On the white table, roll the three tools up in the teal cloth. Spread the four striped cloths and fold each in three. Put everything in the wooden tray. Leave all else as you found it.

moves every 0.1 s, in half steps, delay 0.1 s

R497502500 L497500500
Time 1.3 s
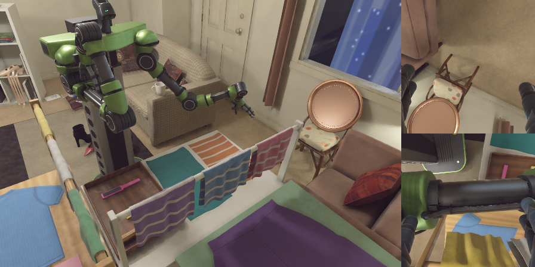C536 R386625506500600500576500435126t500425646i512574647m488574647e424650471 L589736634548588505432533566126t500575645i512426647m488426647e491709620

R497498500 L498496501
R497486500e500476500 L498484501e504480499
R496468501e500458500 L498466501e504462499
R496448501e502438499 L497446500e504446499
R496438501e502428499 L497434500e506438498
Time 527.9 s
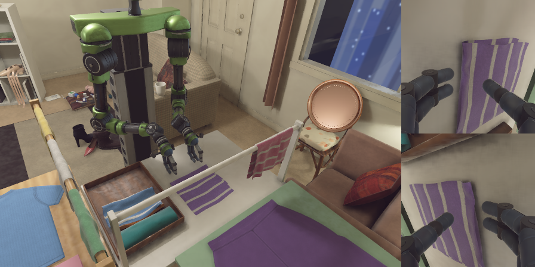C536 R477734484532585458454552572037t500472646i512526647m488526647e372710550 L509734508532585459553448433038t500528645i512473646m488473647e472710627

R507494492522498518500 L504494492521500517500
R512496483520500515500 L512498486520500515500
R519500475518500514500 L520500474518500514500
R527500466517500512500 L527500466517500512500
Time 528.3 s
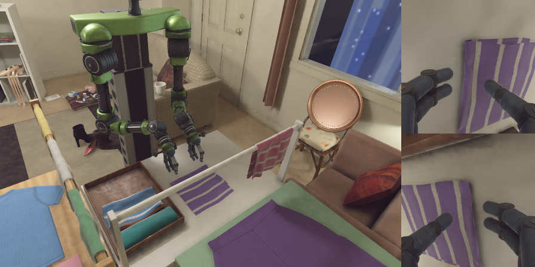C536 R478733483523592469448538577039t500472646i512527647m488527647e381711547 L510733507524592470557461427039t500529645i512473646m488472647e473711618

R534502455517502512500 L534500455517500512500
R541502445517502512500 L540502448516500513500
R549502436517502512500 L548502439516500513500
R554500429517500512500 L556502432516500513500
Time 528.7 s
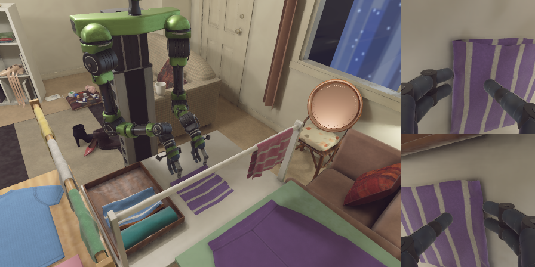C536 R484733476516596478447527580039t500472646i512527647m488527647e394711540 L515733500517596478559473424039t500529645i512473646m488472647e476711604

R561500419514500512500 L563502425517500512500
R566500412514500512500 L568500415517500512500
R569502404514502512500 L573502409517498512500
R574504398516502510500 L578502402514498512500
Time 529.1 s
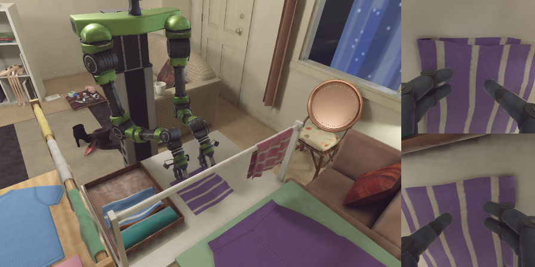C536 R493734463510599487445516582039t500472646i512527647m488527647e411706528 L525734488510599488561484422039t500529645i512473646m488472647e483707584

R579504391517502512500 L583504396514498512500
R581504390516500510500 L584504393514500512500
R573502402513500510500 L575504405513500510500
R559502420511500507500 L562502423509500508500
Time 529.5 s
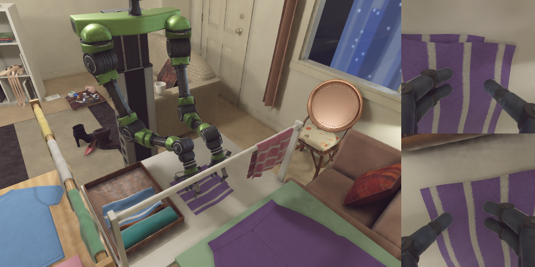C536 R506735446502600497445504583039t500472646i512527647m488527647e429694512 L538735471503600497562496422039t500529645i512473646m488472647e494695563

R537500450 L538502455
L518500478501500502500
hold
hold
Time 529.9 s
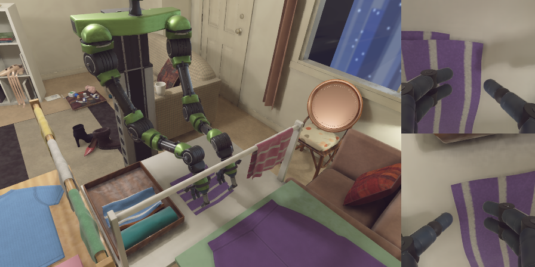C536 R513735438500600501445499583039t500472646i512527647m488527647e435687506 L545735463500600500562501422039t500529645i512473646m488472647e498689556

hold
hold
R501512502 L500510503
R502520503 L501518504
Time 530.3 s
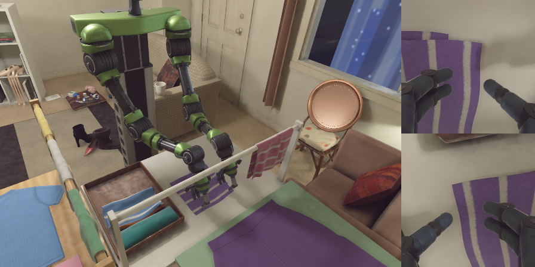C536 R513735438500600500445500583039t500472646i512527647m488527647e435687506 L545735463500600500562500422039t500529645i512473646m488472647e498689556

R502530506501500502500 L502530506501500502500
R505536506 L503538508
R505540506502500503500 L503540508502500503500
R504538505 L503538508
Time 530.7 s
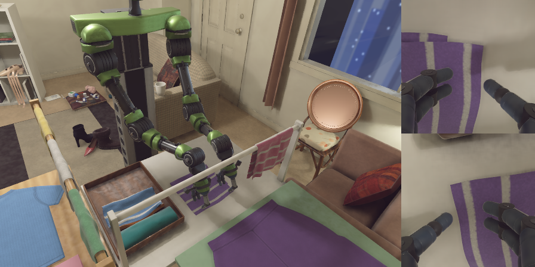C536 R513739438499600501445499583039t500472646i512527647m488527647e436687506 L545739464499600501562501422039t500529645i512473646m488472647e499689557

R501532504 L502530503
R500526503 L500526503
R498520501 L498520501
R498518501 L498518501502500499500
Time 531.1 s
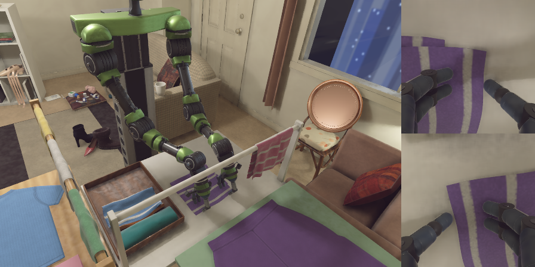C536 R514744439498600502445498583039t500472646i512527647m488527647e436686506 L546744465498600502562502422039t500529645i512473646m488472647e499689557

R500512500 L498514501
hold
R498506501
hold
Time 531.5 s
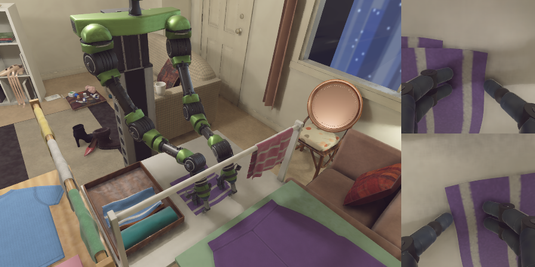C536 R514746439498600501445498583038t500472646i512527647m488527647e436686506 L546746465499600502562502422039t500528645i512473646m488472647e499689556

Ri500500499
Rt500499500
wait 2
Rt500505500i500496500m500495500 Lt500496500i500505500m500505500
hold
Ri500496500m500495500 Lt500495500i500505500m500505500
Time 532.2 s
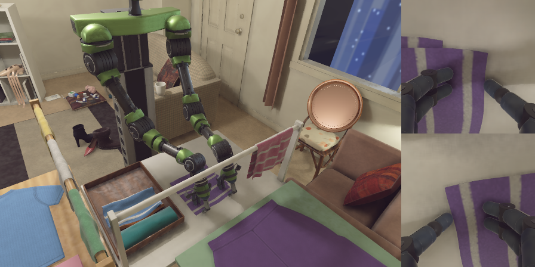C536 R514746439499600501445498583035t500473646i512525646m488525647e436686506 L546746465499600502562502422036t500527645i512475647m488474647e499689556

Rt500505500i500496500m500494500 Lt500495500i500505500m500505500
Rt500505500i500496500 Li500505500m500505500
Rt500505500i500496500m500494500 Lt500495500i500505500m500505500
Rt500505500i500496500m500494500 Lt500495500i500505500m500505500
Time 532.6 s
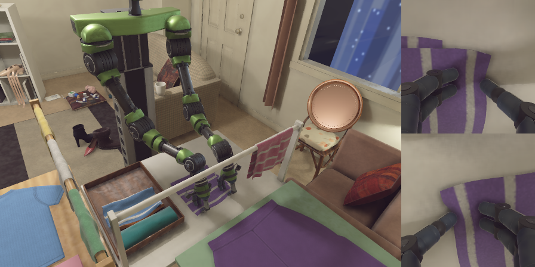C536 R514746439499600501445498583025t500479646i512521646m488520647e436686506 L546746465499600502562502422025t500523645i512481647m488480647e499689556

Rt500505500i500496500m500494500 Li500505500m500505500
Rt500505500i500496500m500494500 Lt500495500i500505500m500505500
Rt500505500i500496500m500494500 Lt500495500i500505500m500505500
Rt500505500i500496500m500494500 Lt500495500i500505500m500506500
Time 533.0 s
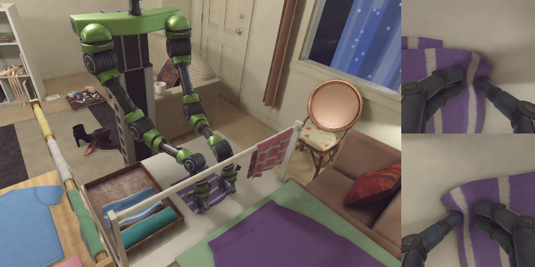C536 R514746439499600501445498583014t500484646i512516646m488514647e436686506 L545746465499600502562502422015t500518645i512486647m488485647e499689556

Rt500505500i500496500m500494500 Lt500495500i500505500m500506500
Rt500505500i500496500m500494500 Lt500495500i500505500m500506500
Rt500505500i500496500m500494500 Lt500495500i500505500m500506500
Rt500505500i500496500m500494500 Lt500495500i500505500m500506500
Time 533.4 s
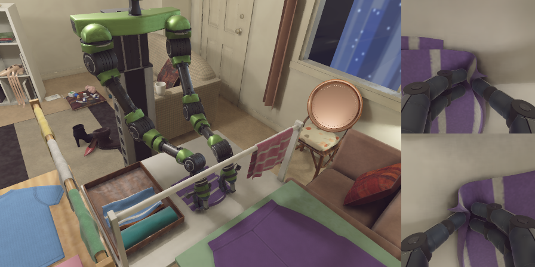C536 R514746439499600501445498583003t500490646i512511646m488507647e436686506 L545746465499600502562503422004t500513646i512491647m488491647e499689556

Rt500506500i500495500m500494500 Lt500494500i500506500m500506500
Rt500506499i500495500m500499499 Lt500494499i500506499m500507499
Rt500503499i500495500 Lt500497499i500502499m500503499
Rt500502499i500494500 Lt500489495i500509496m500509496
